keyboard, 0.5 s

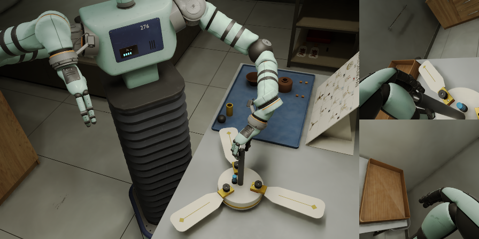R -280 527 639, 0 100 0, 38 0 -93, 81, tips 13 -10 103, 18 89 104, 3 90 105. L 131 894 790, 1 100 1, 81 -2 58, 30, tips 13 -18 104, 18 -61 105, 3 -60 105. Base. Camera 1938, -6 67 74, 100 10 0

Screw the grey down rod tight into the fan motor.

L> q55 x1 thumb 0 -1 0
